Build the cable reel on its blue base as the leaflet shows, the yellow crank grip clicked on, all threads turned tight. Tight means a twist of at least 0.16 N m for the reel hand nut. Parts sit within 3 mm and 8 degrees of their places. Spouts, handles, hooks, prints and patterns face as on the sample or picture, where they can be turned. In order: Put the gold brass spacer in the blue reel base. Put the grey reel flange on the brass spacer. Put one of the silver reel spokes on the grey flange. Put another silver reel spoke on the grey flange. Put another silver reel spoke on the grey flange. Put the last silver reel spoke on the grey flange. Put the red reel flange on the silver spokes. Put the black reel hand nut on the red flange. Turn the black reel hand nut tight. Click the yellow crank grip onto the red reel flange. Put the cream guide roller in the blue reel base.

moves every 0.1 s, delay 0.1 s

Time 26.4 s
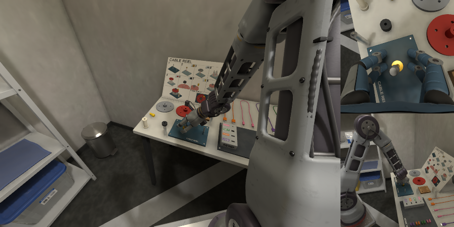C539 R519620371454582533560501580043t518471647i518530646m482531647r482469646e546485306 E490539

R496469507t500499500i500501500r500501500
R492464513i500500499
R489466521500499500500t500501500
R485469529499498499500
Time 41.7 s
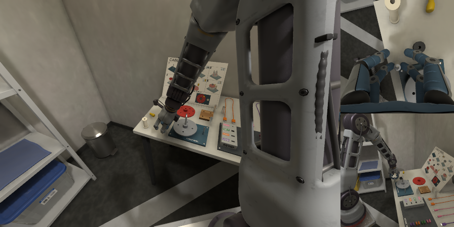C539 R491617363471594518552500585031t518477646i518523646m482514648r482486648e528482298 E490539

Rm500480492r500520492
Rm500477490r500522490
Rm500474488r500524488
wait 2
R500495500
R501488500
R502475500500499500500
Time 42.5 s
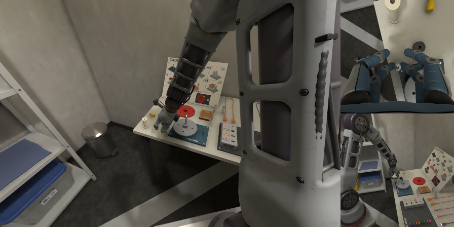C539 R491616363471594518552500585031t518477646i518523646m482513648r482488648e528482298 E490539

R505465500500498500500
R513457501500497500500
R521455502500497500500
R530457503500496500500
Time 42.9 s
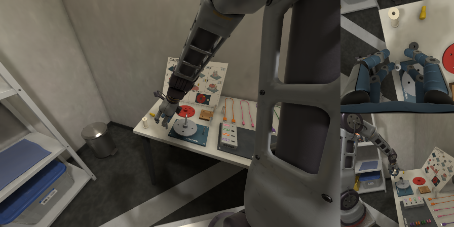C539 R494603363471594517550500586031t518477646i518523646m482513648r482488648e533478289 E490539

R537462503500496500500
R540470504500496500500
R539477503500497500500
R536486503499497500500
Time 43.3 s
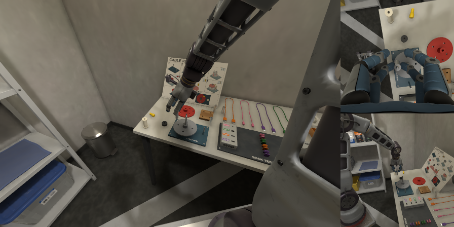C539 R508587365469594516545500589031t518477646i518523646m482513648r482488648e540474278 E490539

R532493503
R528504503500498499500
R525513502500498499500
R520525502500497500500
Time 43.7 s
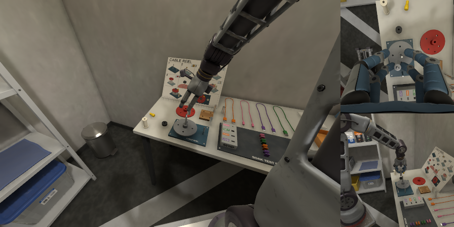C539 R521583366469594514542500591031t518477646i518523646m482513648r482488648e543474277 E490539

R516533502500497500500
R510538501
R506537500500498499500
R503529500
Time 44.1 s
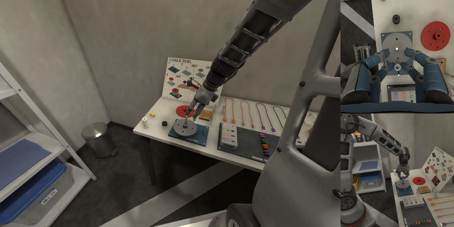C539 R528596366468594513539500592031t518477646i518523646m482513648r482488648e545476286 E490539

R501518500500498500500
R500508499
R500503500
hold
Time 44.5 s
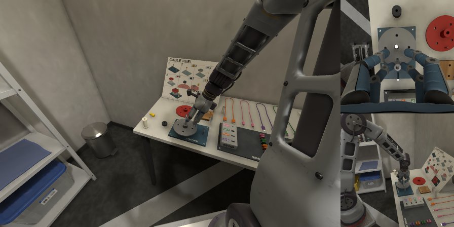C539 R529605366468594512537500593031t518477646i518523646m482513648r482488648e546478292 E490539

hold
hold
R498502501
R497505501
R496508501
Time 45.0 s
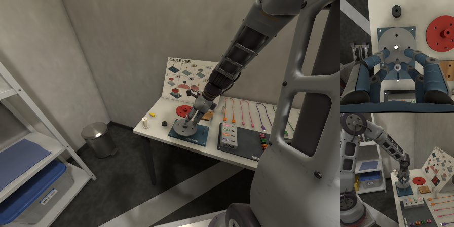C539 R528605367468594512537500593031t518477646i518523646m482513648r482488648e546479293 E490539

R497509501
R498508501
R499505500
R500504500
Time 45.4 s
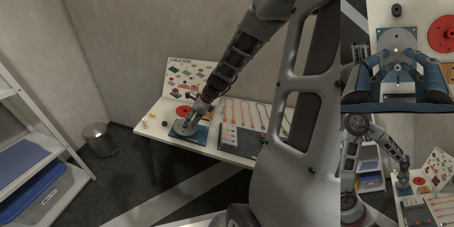C539 R527609367468594512537500593031t518477646i518523646m482513648r482488648e546480296 E490539

R500503500
hold
hold
hold
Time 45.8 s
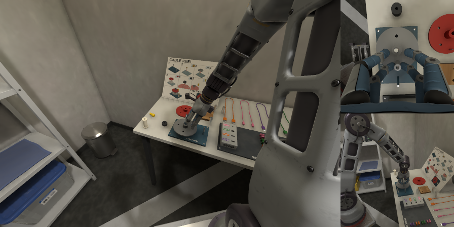C539 R527610367468594512537500593031t518477646i518523646m482513648r482488648e546480296 E490539

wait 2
Rm500515500r500486500
Rm500515499r500485499
Rm500514498r500485499
Rm500510499r500489499
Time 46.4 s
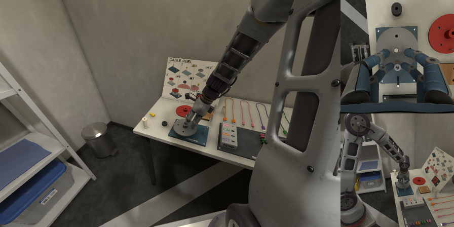C539 R527610367468594512537500593031t518477646i518523646m482520648r482481648e546480296 E490539

Rm500501500r500498500
Rm500498500r500502500
Rm500496500r500504500
hold
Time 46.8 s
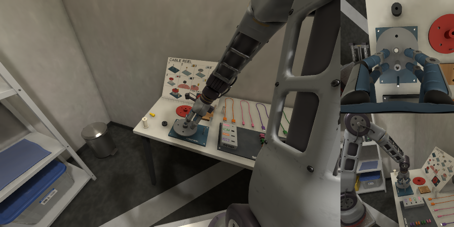C539 R527610367468594512537500593031t518476646i518523646m482527647r482473647e546480296 E490539

hold
R501495500m500498500r500502499
R503488499500501500500
R508476499500504500500m500499500r500501500
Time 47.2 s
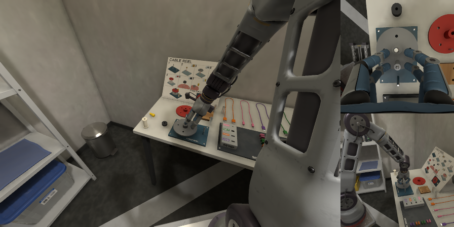C539 R528608367468594512537500593031t518476646i518523646m482524647r482476647e546480296 E490539

R512468501500507500500
R517468504500512500500
R521474507500516500500
R526484511500518500500
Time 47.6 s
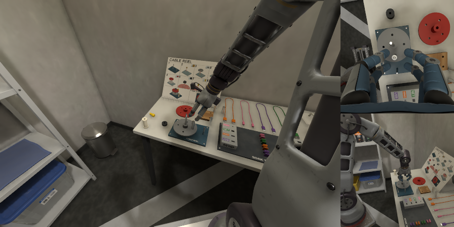C539 R533596368470594516549500587031t518476646i518523646m482524647r482476647e547476287 E490539

R528493515500518500500
R529503518500518500500
R529509519500518500500
R528515519500519499500
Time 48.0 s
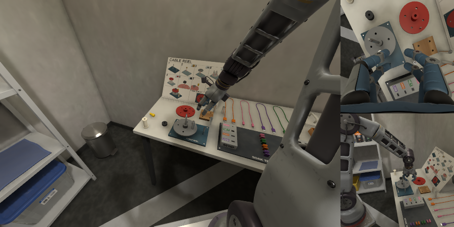C539 R545594374475594524570500572031t518476646i518523646m482524647r482476647e549476286 E490539

R527518519500519499500
R524520518500519500500
R521521516500518500500
R514519510500514499500
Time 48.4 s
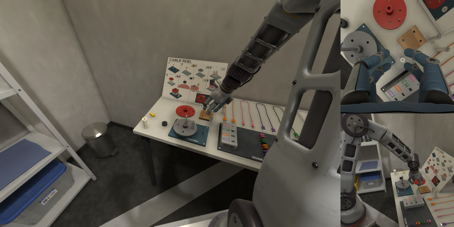C539 R556602382482594529586501550031t518476646i518523646m482524647r482476647e553479294 E490539

R508515505501510499500
R503508502
hold
R499500500500500500500
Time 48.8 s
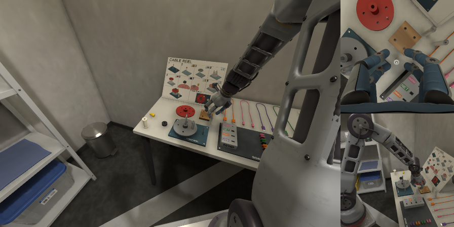C539 R559607384487594532592500540031t518476646i518523646m482524647r482476647e554482299 E490539

hold
hold
hold
R500504500
R499509501
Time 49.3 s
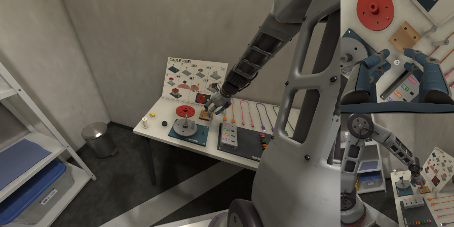C539 R559607384486594532592500540031t518476646i518523646m482524647r482476647e554482299 E490539

R497517502
R497520502
R498519501
R499513500
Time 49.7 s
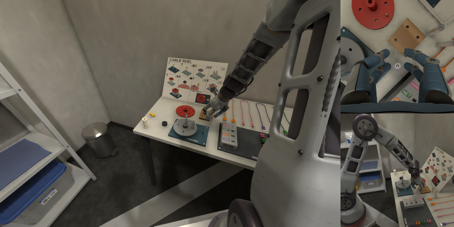C539 R558614385486594531592500540031t518476646i518523646m482524647r482476647e554484303 E490539

hold
R500502500
hold
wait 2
Rm500486500r500514500
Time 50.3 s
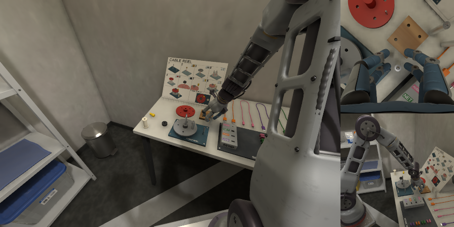C539 R558616385486594532592500540031t518476646i518523646m482524647r482476647e555485306 E490539

hold
hold
Rm500494499r500507499
Rm500490498r500510498
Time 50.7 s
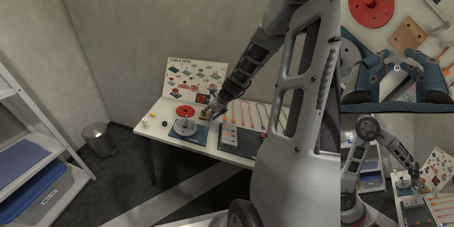C539 R558616385486594532592500540031t518476646i518523646m482514648r482486648e555485306 E490539

Rm500486496r500514496
Rm500483494r500517494
Rm500480492r500520491
Rm500477489r500522489
Rm500474487r500523488
hold
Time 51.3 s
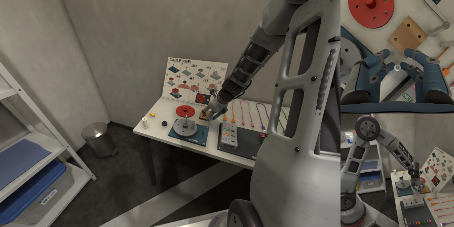C539 R558616385487594532592500540031t518477646i518523646m482513648r482487648e555485306 E490539

hold
R500494499500499500500
R500486499500497500500
R499473499500490500500
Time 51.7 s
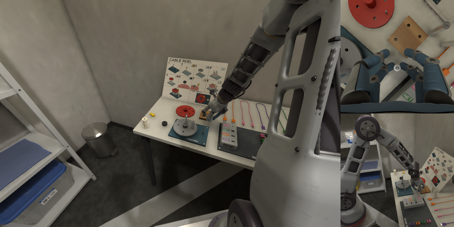C539 R558616385486594531592500540031t518477646i518523646m482513648r482487648e555485305 E490539

R498462499500483500500
R495450497500477500500
R492446496500473500500
R490446494500472500500
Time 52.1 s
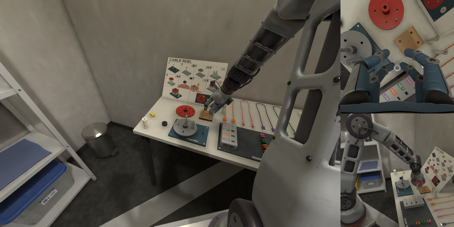C539 R557601384480594528581500559031t518477646i518523646m482513648r482487648e554481297 E490539

R488450492500473500500
R484455490499475500500
R481461489499476501500
R478468488500478501500
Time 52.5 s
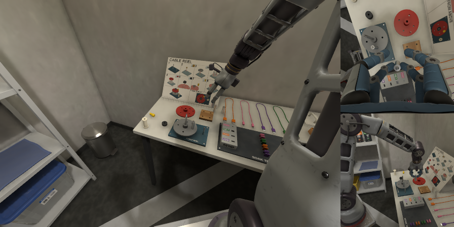C539 R551580381471594518553499585031t518477646i518523646m482513648r482487648e552477288 E490539

R475475486500480500500
R470482484500481500500
R467489482499480500500
R465497480499479500500
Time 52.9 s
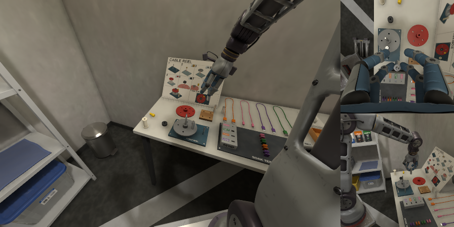C539 R541569375467594509525499597031t518477646i518523646m482513648r482487648e549475282 E490539

R464505479500478501500
R467513481500479501500
R471520483500479500500
R476529486500479500500
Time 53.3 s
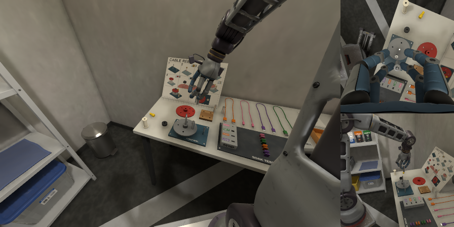C539 R526570366466594498494500600031t518477646i518523646m482513648r482487648e545474280 E490539

R480537487500477500500
R485545490500475501500
R489549492499474500500
R494549495500475500500
